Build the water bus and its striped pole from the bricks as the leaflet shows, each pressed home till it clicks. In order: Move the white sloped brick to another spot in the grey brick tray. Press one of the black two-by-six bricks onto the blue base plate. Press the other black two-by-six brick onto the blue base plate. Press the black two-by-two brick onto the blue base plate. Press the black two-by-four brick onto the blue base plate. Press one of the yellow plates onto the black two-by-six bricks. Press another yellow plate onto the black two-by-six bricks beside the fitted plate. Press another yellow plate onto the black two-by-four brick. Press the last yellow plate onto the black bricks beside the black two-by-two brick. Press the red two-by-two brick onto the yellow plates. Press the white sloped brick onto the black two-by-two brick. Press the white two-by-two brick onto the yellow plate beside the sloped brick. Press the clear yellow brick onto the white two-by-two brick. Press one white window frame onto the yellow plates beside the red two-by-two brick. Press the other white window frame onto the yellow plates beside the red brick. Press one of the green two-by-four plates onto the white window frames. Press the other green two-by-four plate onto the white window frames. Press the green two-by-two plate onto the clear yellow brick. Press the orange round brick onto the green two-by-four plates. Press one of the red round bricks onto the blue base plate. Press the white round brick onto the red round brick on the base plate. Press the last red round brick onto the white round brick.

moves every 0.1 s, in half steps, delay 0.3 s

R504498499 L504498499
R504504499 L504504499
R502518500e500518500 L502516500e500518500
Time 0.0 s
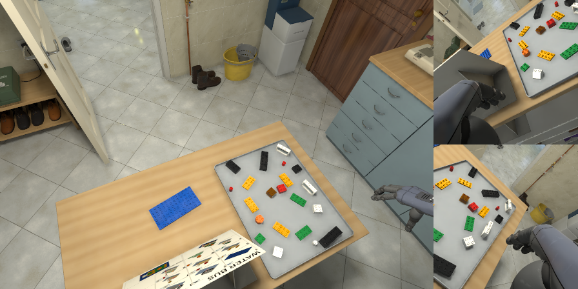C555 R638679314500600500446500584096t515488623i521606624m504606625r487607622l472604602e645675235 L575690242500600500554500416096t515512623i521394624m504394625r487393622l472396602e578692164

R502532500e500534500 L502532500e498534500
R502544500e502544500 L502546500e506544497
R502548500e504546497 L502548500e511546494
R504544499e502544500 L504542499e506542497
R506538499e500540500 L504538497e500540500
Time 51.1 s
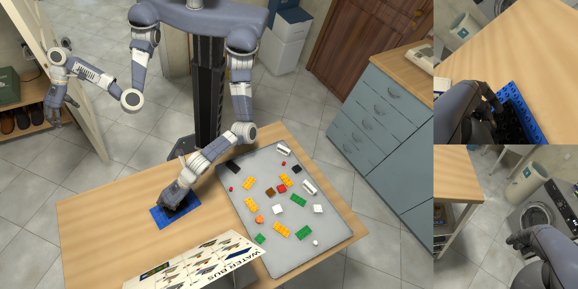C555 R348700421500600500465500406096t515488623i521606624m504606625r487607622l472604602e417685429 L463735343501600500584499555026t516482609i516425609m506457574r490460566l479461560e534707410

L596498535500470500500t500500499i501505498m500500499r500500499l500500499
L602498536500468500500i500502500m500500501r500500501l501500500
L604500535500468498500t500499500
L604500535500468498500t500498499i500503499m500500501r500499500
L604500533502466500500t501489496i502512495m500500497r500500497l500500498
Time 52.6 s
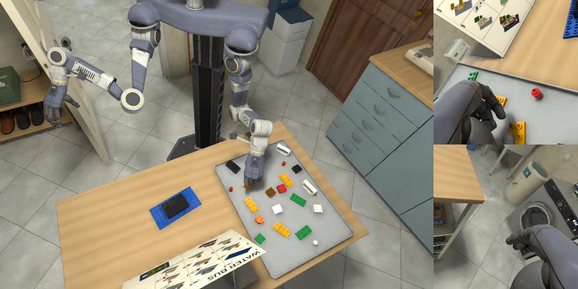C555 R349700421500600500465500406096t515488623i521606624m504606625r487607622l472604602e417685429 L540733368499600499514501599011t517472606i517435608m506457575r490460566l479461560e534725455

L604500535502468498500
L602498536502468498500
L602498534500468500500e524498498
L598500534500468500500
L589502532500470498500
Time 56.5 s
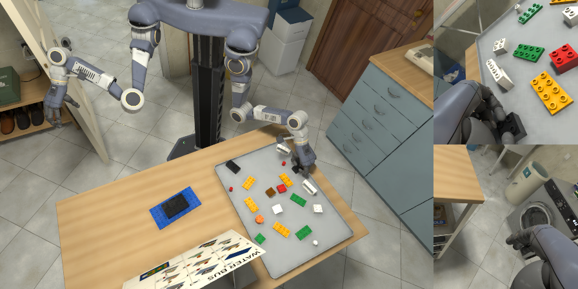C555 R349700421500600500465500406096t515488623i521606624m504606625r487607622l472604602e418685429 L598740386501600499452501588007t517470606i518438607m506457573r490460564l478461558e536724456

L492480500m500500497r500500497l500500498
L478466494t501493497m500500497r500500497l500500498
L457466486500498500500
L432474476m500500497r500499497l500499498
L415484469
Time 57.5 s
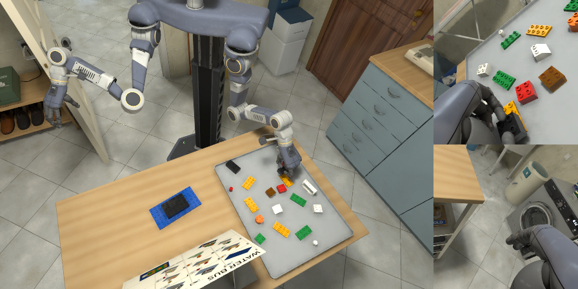C555 R349700421500600500465500406096t515488623i521606624m504606625r487607622l472604602e418685429 L575732377501600500451501587007t518469607i518438607m506457565r490459557l479459552e533725456

L400496464498498500500
L400496464e525496473
L400494464
L402494464500498502500
L399496462
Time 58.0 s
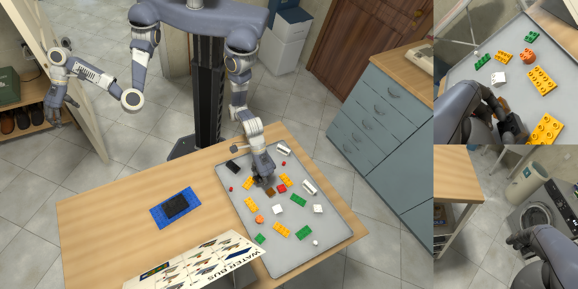C555 R349700421500600500465500406096t515488623i521606624m504606625r487607622l472604602e418685429 L547731367501600499449501586008t518469607i518438608m506455563r490458556l478459551e532725455

L399496462
L400494464
L400494464498498500500
L400494464
L400494464500498502500
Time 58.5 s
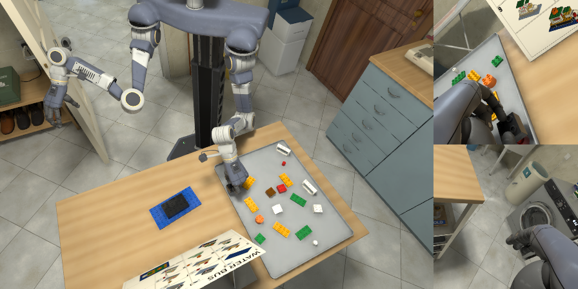C555 R349700421500600500465500406096t515488623i521606624m504606625r487607622l472604602e418685429 L519730356501600500449501586008t518469607i518438608m506455563r490458556l478459551e539722439

L402494464
L401494462e452456428
L400494464
L400494464498498500500
L402494466
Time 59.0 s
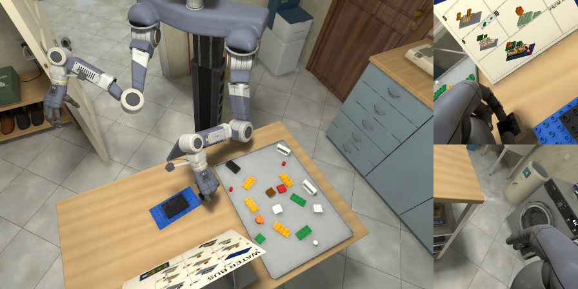C555 R348700421500600500465500406096t515488623i521606624m504606625r487607622l472604602e418685429 L491729346501600500447501585008t518469607i518438608m506455563r490458556l478459551e531713417

L406494467
L415496469500500502500
L426500473500498502500
L443508478
L463518485
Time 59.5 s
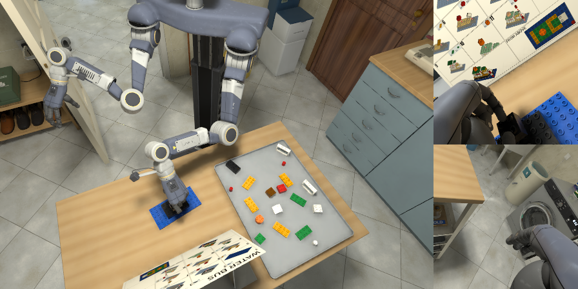C555 R348700421500600500465500406096t515488623i521606624m504606625r487607622l472604602e418685429 L463728335501600499446501584008t518469607i518438608m506455563r490458556l478459551e513700403

L480520492
L494516499
L500510502
hold
hold
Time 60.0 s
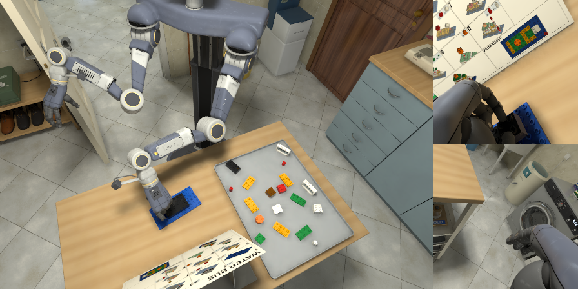C555 R348700421500600500465500406096t515488623i521606624m504606625r487607622l472604602e418685429 L451732331501600500445501584008t518469607i518438608m506455563r490458556l478459551e499691401

hold
hold
hold
L506500501
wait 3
Lt499493497r500499500l500500499
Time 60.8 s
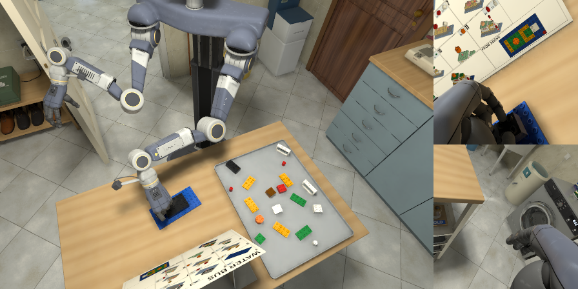C555 R348700421500600500465500406096t515488623i521606624m504606625r487607622l472604602e417685429 L451733331501600500445501584008t518469607i518438608m506455563r490458556l478459551e499692401

hold
L503498504
hold
L502498502
hold
L500500502
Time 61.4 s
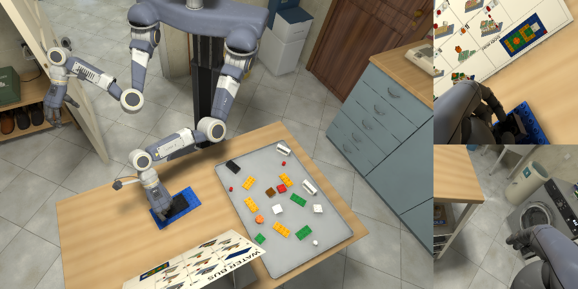C555 R348700421500600500465500406096t515488623i521606624m504606625r487607622l472604602e417685429 L452733331501600500445501584008t517469607i518438608m506455563r490457556l478459551e500692401

L502508502500498500500
L505514503
L505518503
L504518501
L502514502
L503510504
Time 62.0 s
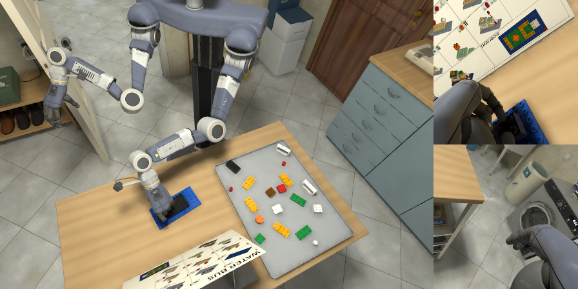C555 R348700421500600500465500406096t515488623i521606624m504606625r487607622l472604602e417685429 L452735331501600500445501583008t517469607i518438608m506455563r490457556l478459551e499692401

L503512504
L505516503502500500500
L505522503508500499500
L505528503510500498500
L505524505500498500500
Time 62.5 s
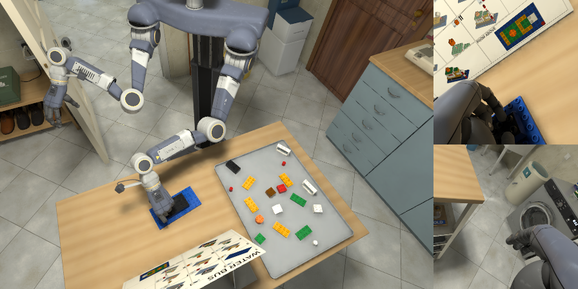C555 R348700421500600500465500406096t515488623i521606624m504606625r487607622l472604602e417685429 L452739331501600499445501583008t517469607i518438608m506455563r490457556l478459551e499693402

L505522505490498502500t501493497
L505512503496500501500
L504500501504500501500
hold
L502500502502500500500
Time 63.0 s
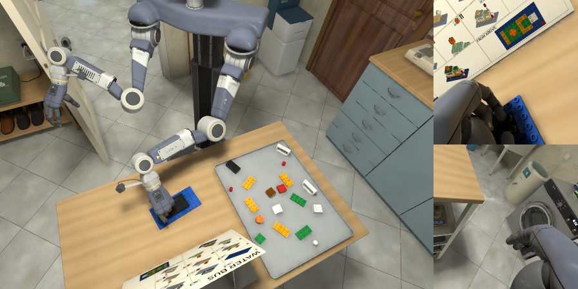C555 R348700421500600500465500406096t515488623i521606624m504606625r487607622l472604602e418685429 L452740331500600497444503583008t517469606i518437607m506455563r490457556l478459551e499694403

hold
hold
Lt501494498i501506498
Lt500498499i500502499
Lt500501500i500499500
Lt500503500i500498500
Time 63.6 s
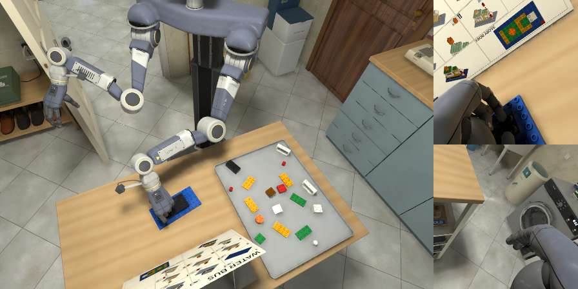C555 R348700421500600500465500406096t515488623i521606624m504606625r487607622l472604602e417685429 L452740331500600500444500583008t517469607i518438608m506455563r490457556l478459551e499694403

Lt500504500i500496500
Lt499505501i499495500
Lt499512501i498486500m500501505r500502503l500501503
Lt497516503i497480503m500502507r500503504
Lt498515502m500501508r500502507l501502506
Lt499506501i499495502m500500506l501501503
L502496502t500500501i500502501m500500504r500500504
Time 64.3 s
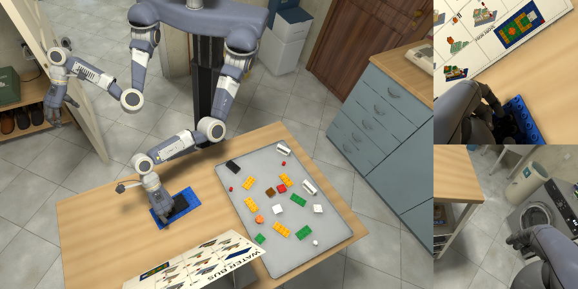C555 R348700421500600500465500406096t515488623i521606624m504606625r487607622l472604602e417685429 L452740331500600500444500583022t516479607i517428607m506456565r490458558l478459552e499694403

L502490502m500500503r500500502l500500502
L505484503t500499500i500502500r500500502
L514478510r500500502e515500493
L526476520500498500500l500500502
L540478531500496500500
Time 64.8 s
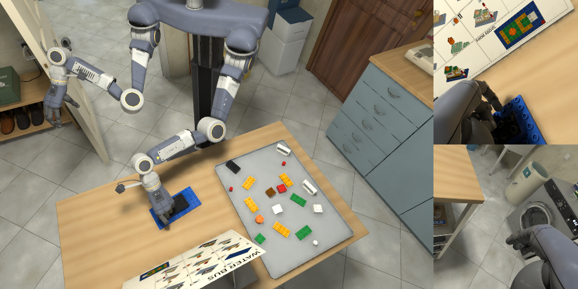C555 R348700421500600500465500406096t515488623i521606624m504606625r487607622l472604602e417685429 L452739331500600500444500583034t515487610i515419611m506456574r490460564l478461557e500694403

L555486543500496500500l501500501
L569494554500496500500l501500501
L579498560500494500500
L583498564502494500500
L584498566502494500500
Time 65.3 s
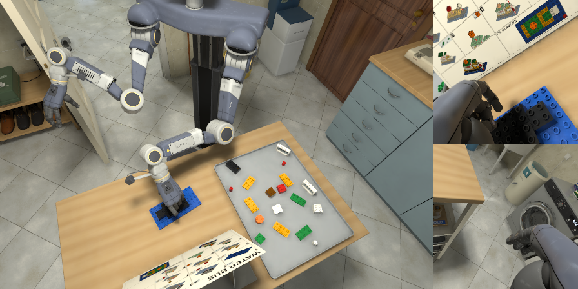C555 R348700421500600500465500406096t515488623i521606624m504606625r487607622l472604602e418685429 L462734339500600499442501582034t515487609i515420610m506456574r490460566l479461559e509699404

L584500566500492500500e555542553
L584500566500492500500
L584500566502494500500
L584500566502494500500
L584500566500494498500
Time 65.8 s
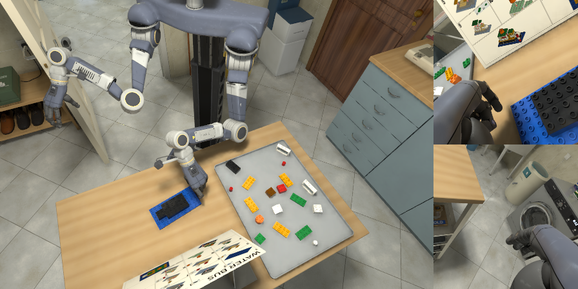C555 R348700421500600500465500406096t515488623i521606624m504606625r487607622l472604602e417685429 L485734356499600499437500578034t515487609i515420610m506456574r490460566l479461560e525714418

L584500566500494498500
L583500564502494500500
L579502562502494500500
L572506556500494498500
L560512548500494498500
